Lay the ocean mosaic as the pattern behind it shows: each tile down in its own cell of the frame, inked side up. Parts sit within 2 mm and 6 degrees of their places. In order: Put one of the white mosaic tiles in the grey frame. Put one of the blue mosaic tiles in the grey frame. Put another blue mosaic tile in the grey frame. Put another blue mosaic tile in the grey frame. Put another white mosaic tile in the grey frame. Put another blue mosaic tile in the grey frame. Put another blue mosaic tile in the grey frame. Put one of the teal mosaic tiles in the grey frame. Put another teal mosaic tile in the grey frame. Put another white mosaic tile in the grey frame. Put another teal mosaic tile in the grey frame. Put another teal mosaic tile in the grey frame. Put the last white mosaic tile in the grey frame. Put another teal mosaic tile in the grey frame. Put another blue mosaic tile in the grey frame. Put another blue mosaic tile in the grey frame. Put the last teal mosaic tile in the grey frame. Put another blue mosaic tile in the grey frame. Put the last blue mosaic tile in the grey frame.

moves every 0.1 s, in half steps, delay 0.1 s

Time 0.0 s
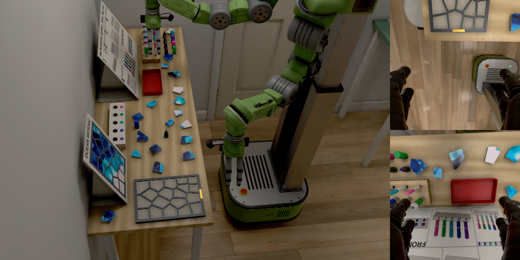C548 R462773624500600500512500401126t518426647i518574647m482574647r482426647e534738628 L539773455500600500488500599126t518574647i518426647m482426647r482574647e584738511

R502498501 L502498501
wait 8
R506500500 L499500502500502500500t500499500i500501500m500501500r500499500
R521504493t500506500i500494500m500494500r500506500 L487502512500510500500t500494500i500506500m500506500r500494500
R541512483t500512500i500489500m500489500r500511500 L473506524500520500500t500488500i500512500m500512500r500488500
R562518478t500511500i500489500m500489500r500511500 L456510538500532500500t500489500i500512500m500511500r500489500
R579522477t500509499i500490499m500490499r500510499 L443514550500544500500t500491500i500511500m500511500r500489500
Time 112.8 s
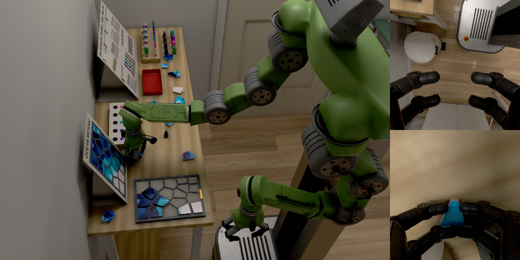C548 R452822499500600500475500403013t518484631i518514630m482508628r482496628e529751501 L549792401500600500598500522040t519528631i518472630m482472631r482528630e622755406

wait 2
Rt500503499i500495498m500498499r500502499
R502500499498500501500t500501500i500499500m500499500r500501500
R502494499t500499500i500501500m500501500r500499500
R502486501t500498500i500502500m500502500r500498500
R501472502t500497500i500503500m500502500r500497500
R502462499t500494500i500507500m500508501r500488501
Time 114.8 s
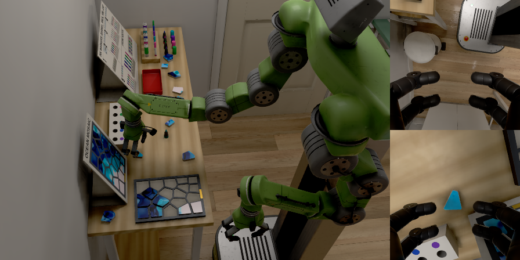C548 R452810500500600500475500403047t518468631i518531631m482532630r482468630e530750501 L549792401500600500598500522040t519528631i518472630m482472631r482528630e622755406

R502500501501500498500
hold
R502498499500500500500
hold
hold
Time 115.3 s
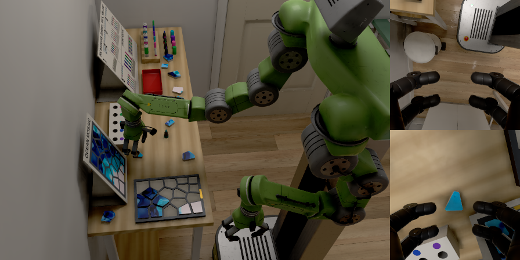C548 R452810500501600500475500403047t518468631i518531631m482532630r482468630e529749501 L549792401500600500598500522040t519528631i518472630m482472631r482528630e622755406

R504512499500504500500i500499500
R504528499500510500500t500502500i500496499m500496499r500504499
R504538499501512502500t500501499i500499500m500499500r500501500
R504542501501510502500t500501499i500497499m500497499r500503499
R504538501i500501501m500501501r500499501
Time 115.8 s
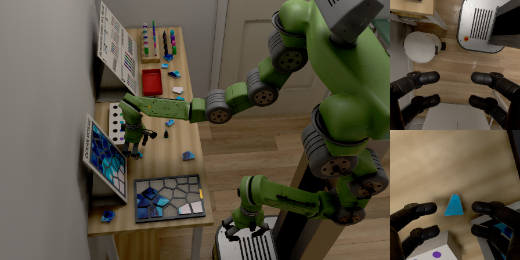C548 R453816500500600500468500405044t518469631i518529630m482530630r482470630e530751501 L549792401500600500598500522040t519528631i518472630m482472631r482528630e622755406

R502530501i500502500
R502520499
R502512499i500501500
hold
R502500499
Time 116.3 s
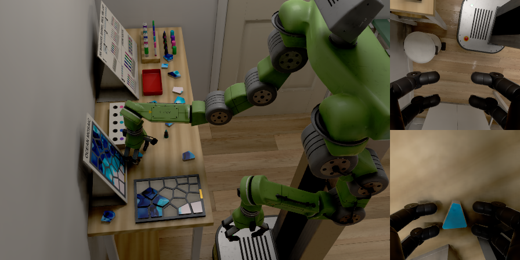C548 R453823500500600500467500406045t518470630i518531631m482530631r482470631e530752501 L549792401500600500598500522040t519528631i518472630m482472631r482528630e622755406

Rt500504500i500497500m500497500r500503500
Rt500506500i500495500m500495500r500505500
Ri500495500m500495500r500505500
Ri500495500m500495500r500505500
Rt500502500i500495500m500495500r500505500
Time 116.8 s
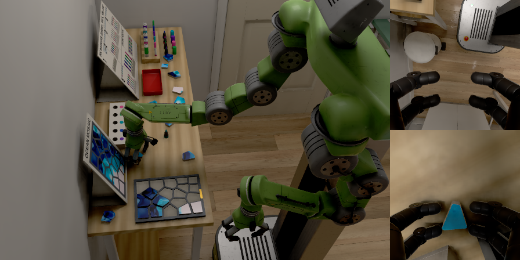C548 R453823500500600500467500406034t518475630i518526631m482525631r482475631e530752501 L549792401500600500598500522040t519528631i518472630m482472631r482528630e622755406

Ri500495500m500495500r500505500
Rt500502500i500495500m500495500r500505500
Rt500503500i500495500m500495500r500505500
Rt500503500i500495500m500495500r500505500
Rt500504500i500495500m500495500r500505500
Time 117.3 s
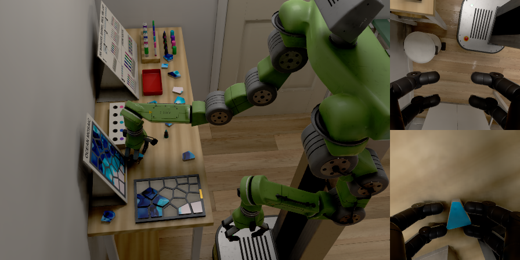C548 R453823500500600500467500406023t518479630i518518631m482518631r482482631e530752501 L549792401500600500598500522040t519528631i518472630m482472631r482528630e622755406

Rt500504500i500495500m500495500r500505500
Rt500504500i500495500m500495500r500506500
Rt500504500i500495500m500495500r500506500
Rt500500499i500498499m500498499r500502499
Rt500502498i500494496m500495496r500505496
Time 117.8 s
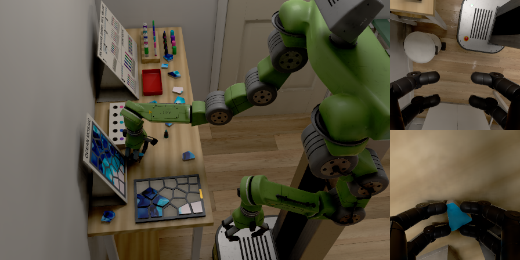C548 R453823500500600500467500406016t518483631i518514632m482513632r482486632e530752501 L549792401500600500597500522040t519528631i518472630m482472631r482528630e622755406

Rt500504497i500491494m500491494r500509494
Rt500505497i500491494
Rt500503499i500494497m500494497r500506497
hold
Ri500493496
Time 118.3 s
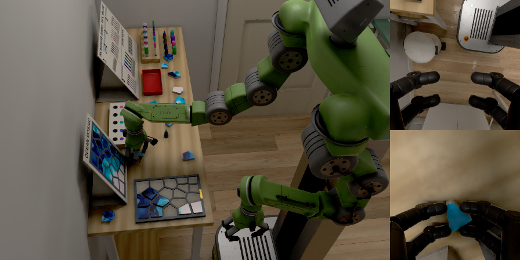C548 R453823500500600500467500405015t518483630i518514631m482513630r482487630e530752501 L549792401500600500597500522040t519528631i518472630m482472631r482528630e622755406

hold
hold
R502496499
R502492499
R502484499
R502476499500496500500
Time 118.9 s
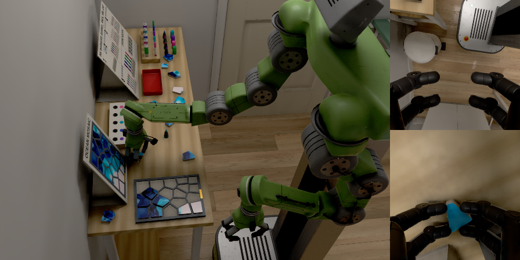C548 R453821500500600500467500405015t518483630i518514631m482513630r482487630e530752501 L549792401500600500598500522040t519528631i518472630m482472631r482528630e622755406

R506472498500480500500
R511470493500460500500
R521470484500442500500
R529472478500432500500i500492495m500493496r500507497
R535480474499428498500t501504498i500491494r500508496
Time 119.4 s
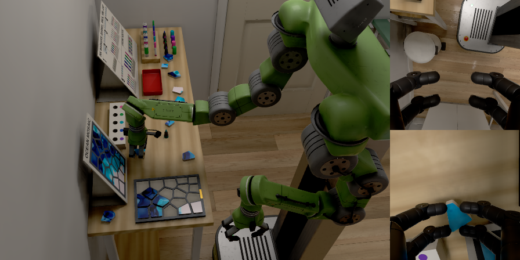C548 R457814497499600500506500400015t518483630i518514631m482513631r482487630e534753500 L549792401500600500597500522040t519528631i518472630m482472631r482528630e622755406

R536484472499428498500i500490494m500491495r500509496
R538486472500428500500t500505498
R538490472500426500500
R538492470500426500500
R538492470502428499500
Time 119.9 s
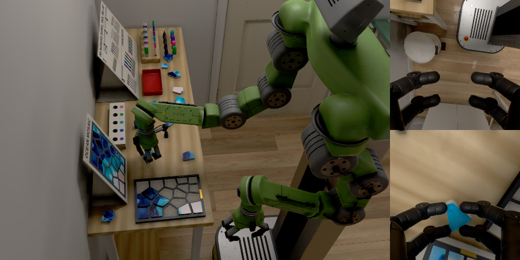C548 R466811489499600500567500426015t518483630i518514631m482513630r482487630e543754498 L549792401500600500597500522040t519528631i518472630m482472631r482528630e622755406

R540494471501428498500
R540496471499428498500
R538496472500428500500
R538494472500428500500
R538494472499428498500
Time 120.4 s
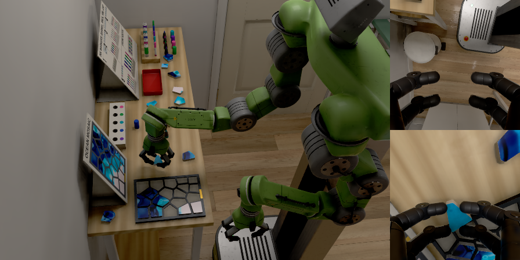C548 R476810481500600500598500482015t518483630i518514631m482513630r482487630e552755497 L549792401500600500597500522040t519528631i518472630m482472631r482528630e622755406

R538494470499428498500
R538494472500428500500
R540496471498426501500
R540496471498426499500
R538494472499428498500
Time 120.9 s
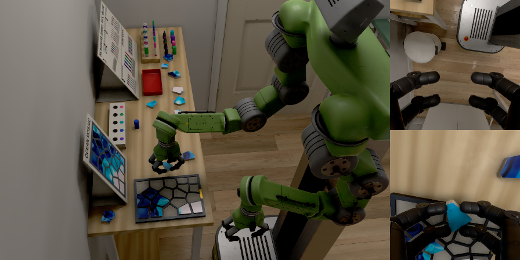C548 R486809474500600500588500548015t518483630i518514631m482513630r482487630e559754496 L549792401500600500598500522040t519528631i518472630m482472631r482528630e622755406

R538494472500428500500
R538496470500428500500
R538496472500428500500
R538496472500430500500
R533496475499438498500
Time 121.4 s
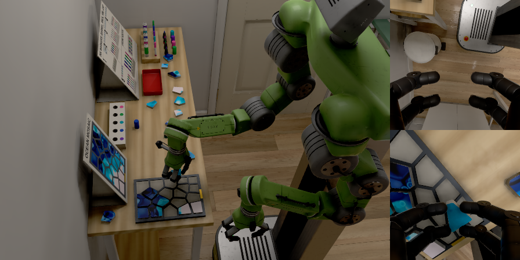C548 R496807466500600500540500592015t518483630i518514631m482513630r482487630e566753497 L549792401500600500597500522040t519528631i518472630m482472631r482528630e622755406

R526496481499450498500
R519496487500464500500
R514498490498476501500t500504498i500489493
R507498496498488499500t500503499i500491494m500493496r500507497
Rt500502500i500492495m500494497r500506498
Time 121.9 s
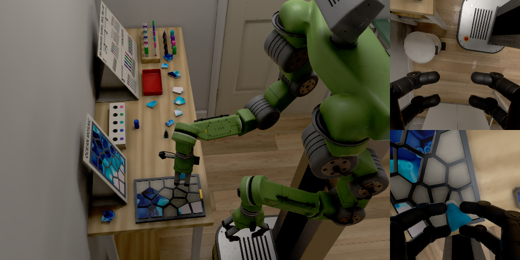C548 R501807462500600500511500599015t518483630i518514631m482513630r482486630e569752497 L549792401500600500598500522040t519528631i518472630m482472631r482528630e622755406

R500498500500500500500
R500500500
R500500500500502500500t500503499
R502500499500512500500
R502500499500522500500
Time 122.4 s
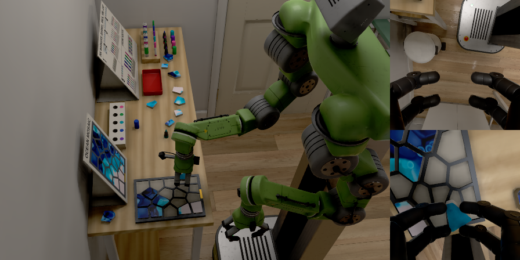C548 R500807462500600500514500599015t518483630i518514631m482513630r482486631e568752497 L549792401500600500597500522040t519528631i518472630m482472631r482528630e622755406

R501500498501536502500
R503502497501546502500
R503502497500546500500
R503500497500542500500t500504498i500491493m500493496r500507496
R503500497500534500500i500490493m500492496r500508496
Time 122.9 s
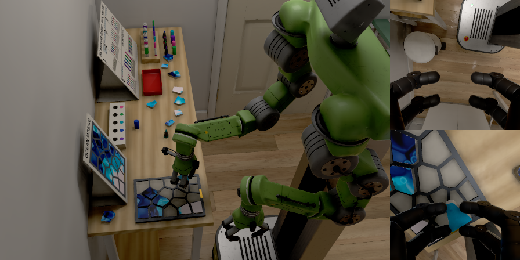C548 R501807461500600500549500587015t518483630i518514631m482513630r482486631e568753497 L549792401500600500597500522040t519528631i518472630m482472631r482528630e622755406

R501500498500524500500t500505498i500489493
Rt500503499i500491494m500493497r500507497
Rt500502499i500492494m500495497r500506497
R501500502500500500500
hold
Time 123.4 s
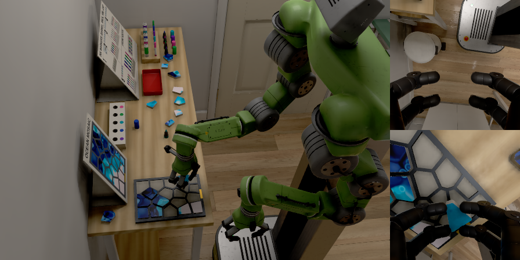C548 R501807461500600500558500582015t518482630i518514630m482513630r482486631e568754497 L549792401500600500598500522040t519528631i518472630m482472631r482528630e622755406

R502502501i500492495r500506498
R502514501
R502528501500502500500
R501540502
R501544502500502500500
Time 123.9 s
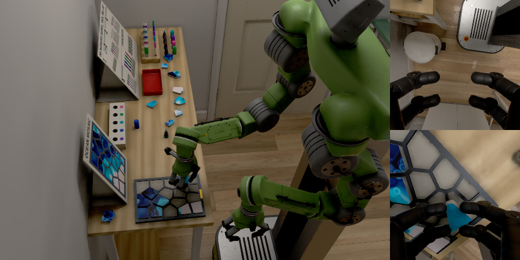C548 R501813461500600500559500581016t518482630i518514630m482513630r482486631e569756497 L549792401500600500598500522040t519528631i518472630m482472631r482528630e622755406

R500540500
R502530499t500504499i500491495m500493497r500507497
R502520501i500490494m500492496r500508496
R502512501r500509496
R502508501t500502499i500492495m500495497r500506497
